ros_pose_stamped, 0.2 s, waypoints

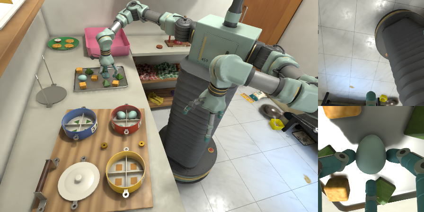R 265 -601 36, 0 0 -100, -100 -1 0, 50, tips 0 -31 146, 26 16 148, -32 19 147. L 438 113 238, 0 0 -100, 0 -100 0, 142, tips 0 82 147, 71 -41 147, -71 -41 147. Base. Camera 940 176 732, -64 -34 -69, -55 83 10
right_pose: {position: {x: 0.2648, y: -0.6012, z: 0.0365}, orientation: {x: -0.709, y: 0.705, z: -0.001, w: 0.001}}
right_gripper: {position: 0.0501}
right_thumb: {thumb_x: 0.0000, thumb_y: -0.0311, thumb_z: 0.1462}
right_index: {index_x: 0.0265, index_y: 0.0158, index_z: 0.1484}
right_middle: {middle_x: -0.0322, middle_y: 0.0187, middle_z: 0.1468}
left_pose: {position: {x: 0.4382, y: 0.1131, z: 0.2376}, orientation: {x: -1.000, y: 0.000, z: 0.001, w: 0.001}}
left_gripper: {position: 0.1421}
left_thumb: {thumb_x: 0.0000, thumb_y: 0.0820, thumb_z: 0.1466}
left_index: {index_x: 0.0711, index_y: -0.0410, index_z: 0.1465}
left_middle: {middle_x: -0.0711, middle_y: -0.0410, middle_z: 0.1465}
base: {forward: 0.0000, left: 0.0000, turn_left: 0.000}

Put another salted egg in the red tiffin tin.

right_pose: {position: {x: 0.2650, y: -0.6011, z: 0.0667}, orientation: {x: -0.709, y: 0.705, z: -0.001, w: 0.001}}
right_gripper: {position: 0.0472}
right_thumb: {thumb_x: 0.0000, thumb_y: -0.0284, thumb_z: 0.1455}
right_index: {index_x: 0.0252, index_y: 0.0144, index_z: 0.1485}
right_middle: {middle_x: -0.0322, middle_y: 0.0188, middle_z: 0.1468}
left_pose: {position: {x: 0.4383, y: 0.1132, z: 0.2375}, orientation: {x: -1.000, y: 0.000, z: 0.000, w: 0.000}}
base: {forward: 0.0000, left: 0.0001, turn_left: 0.000}
